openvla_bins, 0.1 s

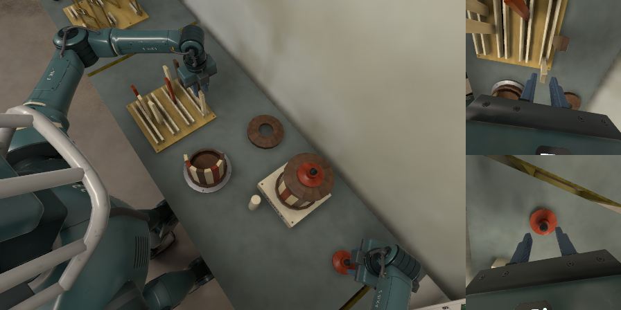R 352 313 741, -2 38 93, -36 86 -36, 47. L -109 -219 859, -2 38 92, 83 -50 22, 26. Base. Camera 871, 2 -38 -93

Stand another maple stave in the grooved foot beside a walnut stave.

128 128 128 128 128 128 109 128 130 132 129 127 129 61 128 128 128
